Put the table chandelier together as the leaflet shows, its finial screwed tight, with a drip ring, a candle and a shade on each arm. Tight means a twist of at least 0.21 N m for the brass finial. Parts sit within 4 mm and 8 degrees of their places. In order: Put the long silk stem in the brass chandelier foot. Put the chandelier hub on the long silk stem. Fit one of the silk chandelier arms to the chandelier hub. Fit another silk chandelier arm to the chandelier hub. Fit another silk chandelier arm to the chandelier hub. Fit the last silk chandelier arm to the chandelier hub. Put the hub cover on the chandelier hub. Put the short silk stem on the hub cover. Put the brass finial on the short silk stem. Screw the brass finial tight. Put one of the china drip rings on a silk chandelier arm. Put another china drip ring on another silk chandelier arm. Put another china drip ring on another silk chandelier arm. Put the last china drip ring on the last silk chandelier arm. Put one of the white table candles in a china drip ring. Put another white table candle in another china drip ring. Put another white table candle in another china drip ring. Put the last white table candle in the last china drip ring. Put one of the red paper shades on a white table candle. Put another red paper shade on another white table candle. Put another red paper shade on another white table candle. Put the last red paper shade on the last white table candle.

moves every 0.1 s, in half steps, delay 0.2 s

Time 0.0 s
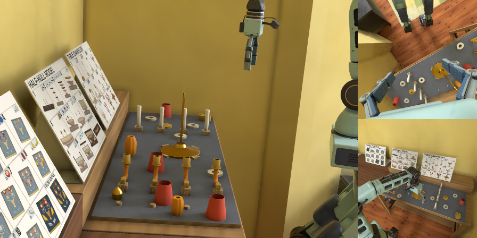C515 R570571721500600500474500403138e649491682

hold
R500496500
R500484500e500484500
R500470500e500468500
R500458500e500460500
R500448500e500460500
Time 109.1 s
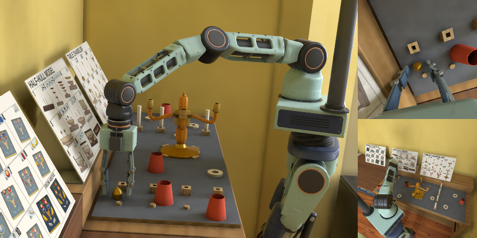C515 R465645585500600500600500492054e526544640

hold
R500500500500500500467
hold
hold
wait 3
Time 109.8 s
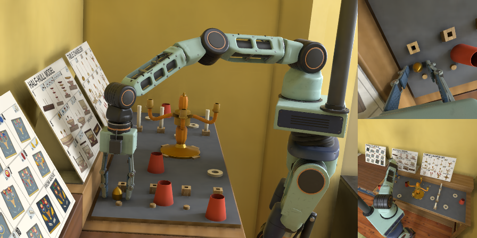C515 R465645585500600500600500492054e526545640

hold
hold
hold
hold
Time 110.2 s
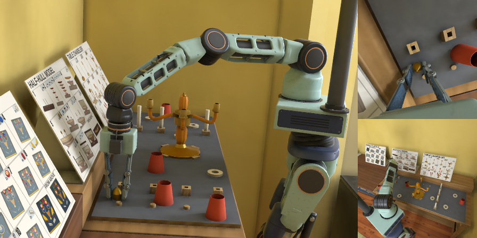C515 R465645585500600500600500492029e526545640

hold
hold
R500488500
R501474502
R505456511
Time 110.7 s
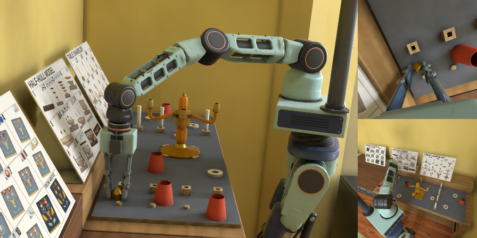C515 R465644585500600500600500492029e526544640

R511442524
R520434546e496418557
R529434567e500412574
R533436578501502497500e509410577
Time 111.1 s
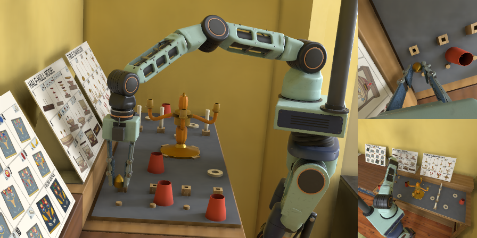C515 R467633590499600500600501492029e526530647

R536440582e516418573
R536446579501502497500e523426569
R536450582502502499500e530428566
R536450586502502499500
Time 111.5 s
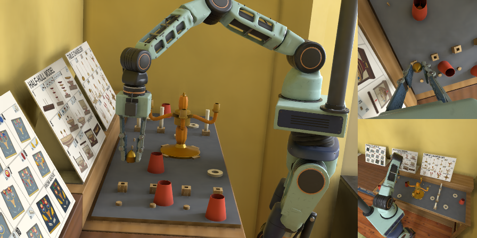C515 R474620608499600500600501491029e529511664

R538452585501502497500
R537454583501504497500
R536454586
R537456588501502497500
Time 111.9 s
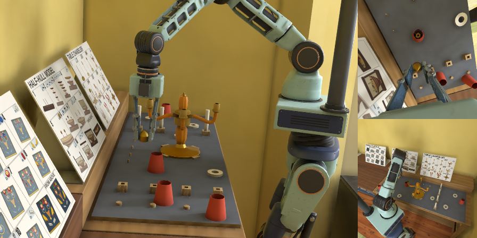C515 R482610627499600500599501489029e538495678

R537458588501502497500
R538458585
R538458585502502499500e560460545
R538460589
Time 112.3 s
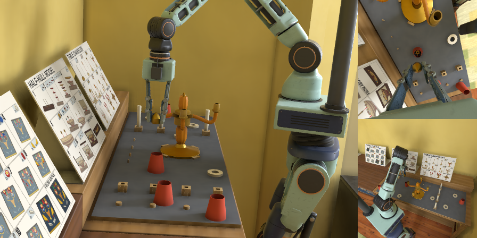C515 R490600646499600500599501487029e551484690

R538462589501502497500
R537462588501502497500
R538464589502502499500
R538466589502502499500
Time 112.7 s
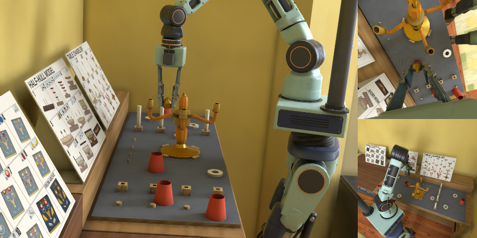C515 R499591668499600500599501486029e566475698

R537468588501502497500
R535474584501502497500
R533482574
R522492550
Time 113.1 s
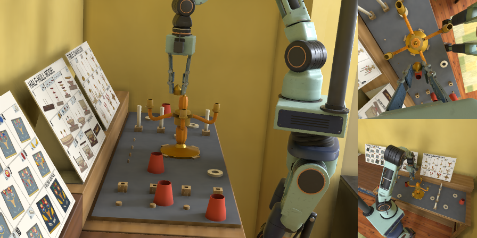C515 R506585685500600500599500484029e579470700

R514500529
R506504513
hold
hold
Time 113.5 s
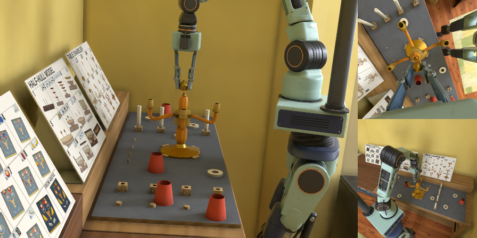C515 R509585693500600501599500484029e583469701

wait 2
R500502507
R502504515
R505506518498500501500
R505506518
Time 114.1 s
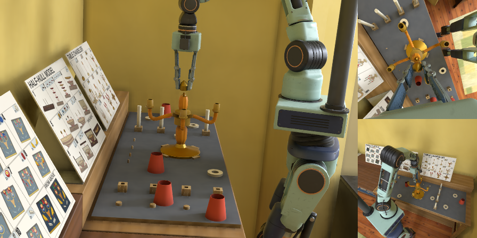C515 R509585694500600501599500484029e583469701

R502506511
R499508503
R500510500
R500510500
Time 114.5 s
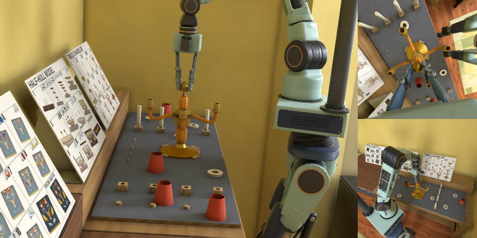C515 R510587697500600500599500484029e583469703

R500508500
R500508500
hold
hold
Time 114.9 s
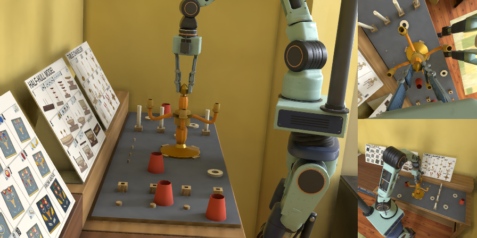C515 R510589697500600500599500484029e582470703

hold
R500504500
R500508500
hold
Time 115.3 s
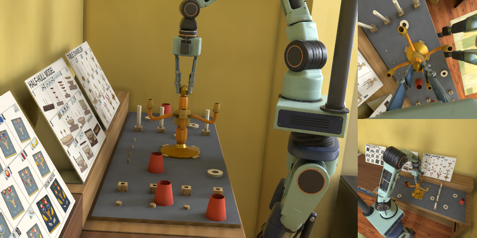C515 R510590697500600500599500484029e582470704

hold
R499502498501522502500
R499502498501548502500
R499502498500574500500e496496486
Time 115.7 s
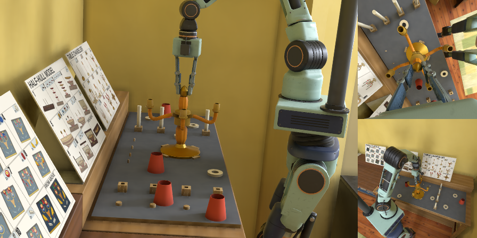C515 R510590697500600501597500478029e582470703

R500502500499596503500
R500502500499604503500
R499502498500606500500
R499502498500606500500
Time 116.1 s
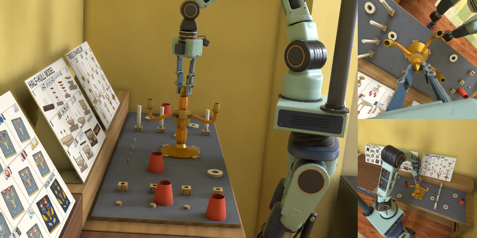C515 R510590697499600500563500423029e581469699

R501502497501604502500
R501502497501604502500
R501502497500606500500
R501502497500604500500
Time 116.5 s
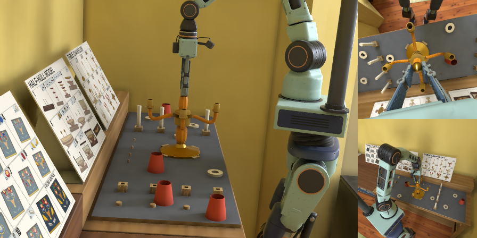C515 R510590697499600501488500401029e580468693

R501502497500604500500
R501502497500604500500e496500490
R500502496500604500500
R500502496498604501500
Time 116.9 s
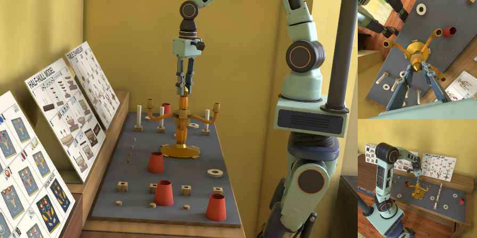C515 R510590698500600501421500439029e579467690

R500502496499606503500
R500502496501604502500
R500502496499604503500
R500502496499606503500
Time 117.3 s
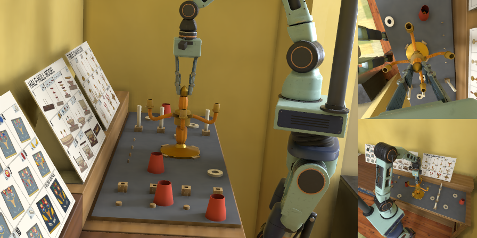C515 R510590698500600501401500514029e579467687

R498502497499604503500
R498502497501604502500
R498502497501600502500
R498502497501582502500
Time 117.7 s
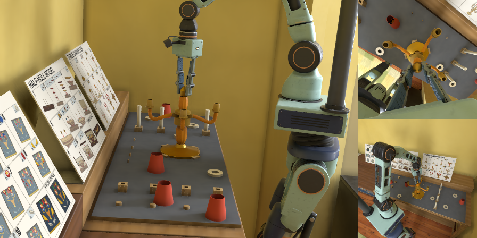C515 R510590698500600500441500581029e578467684

R498502497501558502500
R498502497501532502500
hold
hold
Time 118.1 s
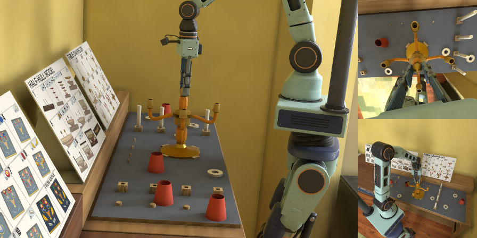C515 R510590697500600500483500599029e578467682

R498504497500500500513
hold
hold
R500498500501498502500
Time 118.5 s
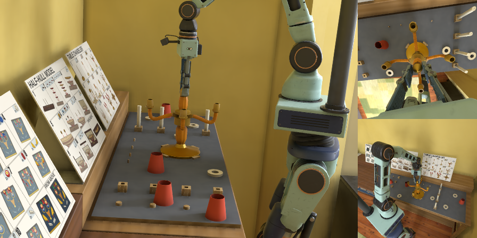C515 R510591697500600500485500599042e577467682

R500498500501494502500
R500500500500476500500
R500500500500454500500e501500513
R499500503500426500500
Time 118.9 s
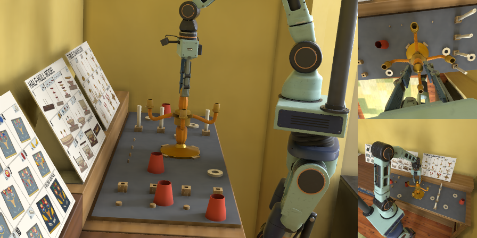C515 R510591697500600500476499597042e578467682

R501500502500406500500
R500500500502398499500
R500500500502394499500
R500500500499392498500
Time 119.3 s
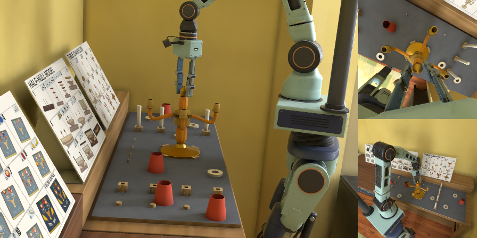C515 R510591697499600501422499562042e578467685

R500500500499392498500
R500500500500394500500
R500500500500396500500
R500500500499396498500
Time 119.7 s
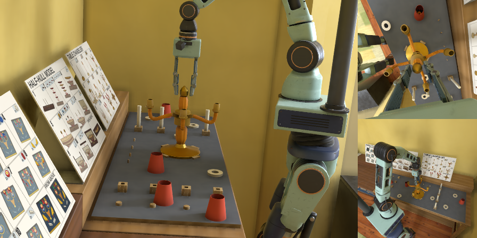C515 R510591697499600501401499485042e579467688

R500500500501394497500e502504522
R500502500502394499500
R500500500500394500500
R500500500499394498500
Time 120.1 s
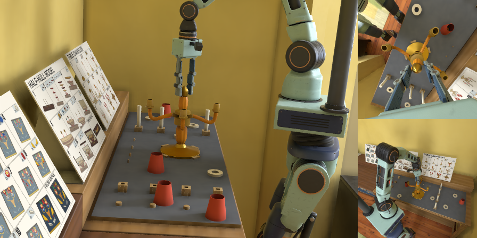C515 R510591697500600501442501419042e580467692

R500500500499394498500
R500500500500394500500
R500500500500394500500
R500500500500396500500e503506527
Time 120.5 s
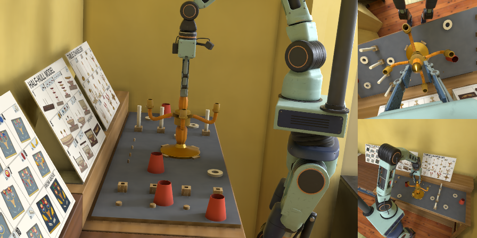C515 R510591697500600500520500402042e580468695

R498500501500396500500
R501500502502394499500
R502502499502394499500
R499502498499394498500
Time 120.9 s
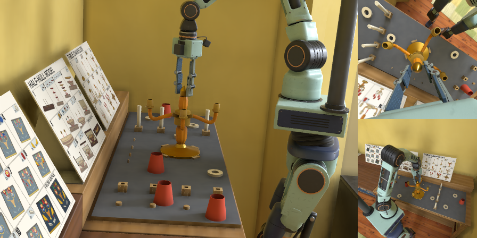C515 R510591697500600501584501446042e581469701

R498500501499394498500e506514539
R498500501500394500500
R502500499500394500500
R502500499500394500500
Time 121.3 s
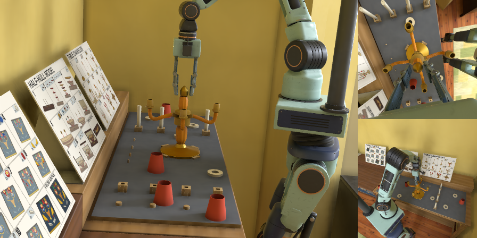C515 R510591697500600500597500524042e582472708

R501500502502398499500
R498500501500416500500e503522541
R499500498500440500500
R500502500500468500500
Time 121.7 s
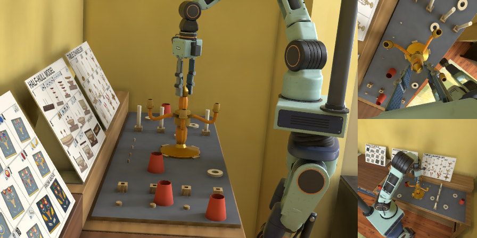C515 R510591697500600501555500583042e583476717

hold
R500500500
R500498500500502500479
hold
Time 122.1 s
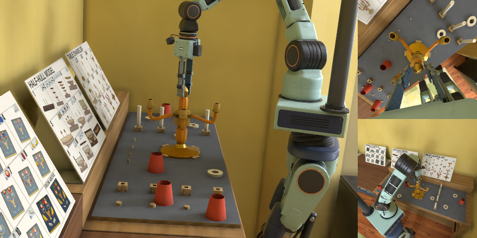C515 R510591697499600501543500590042e583477719

R500500500
hold
hold
hold
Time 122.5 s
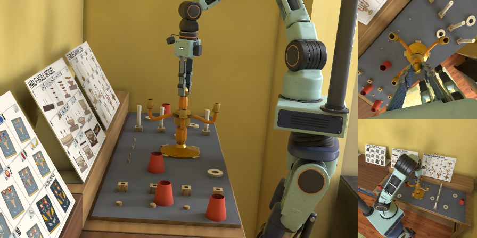C515 R510591697500600501543499590028e583477719

R499500498500504500490
R499500498500522500500
R499500498500546500500
R499500498500574500500
